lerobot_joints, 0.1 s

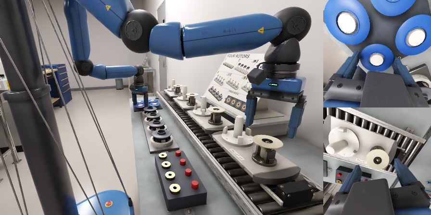R joints 23 40 55 0 -95 -54, 615 -443 138, 0 0 -100, 51 -86 0, 84. L joints 25 -10 98 0 -88 21, 345 336 -14, 0 0 -100, 72 -70 0, 85. Torso joints 845. Base. Camera 282 -776 322, 17 93 -31, 98 -19 -3
{"right_j1.pos": 23.1, "right_j2.pos": 40.0, "right_j3.pos": 55.5, "right_j4.pos": 0.2, "right_j5.pos": -95.4, "right_j6.pos": -53.8, "right_grip.pos": 89, "left_j1.pos": 24.5, "left_j2.pos": -9.7, "left_j3.pos": 97.5, "left_j4.pos": 0.2, "left_j5.pos": -87.9, "left_j6.pos": 21.4, "left_grip.pos": 91, "t1.pos": 845.0, "forward.pos": 0.0, "left.pos": 0.0, "turn_left.pos": 0.0}

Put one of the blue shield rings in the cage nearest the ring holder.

{"right_j1.pos": 23.1, "right_j2.pos": 40.0, "right_j3.pos": 55.5, "right_j4.pos": 0.2, "right_j5.pos": -95.4, "right_j6.pos": -53.8, "right_grip.pos": 89, "left_j1.pos": 24.5, "left_j2.pos": -9.7, "left_j3.pos": 97.5, "left_j4.pos": 0.2, "left_j5.pos": -87.9, "left_j6.pos": 21.4, "left_grip.pos": 73, "t1.pos": 845.0, "forward.pos": 0.1, "left.pos": 0.1, "turn_left.pos": 0.0}
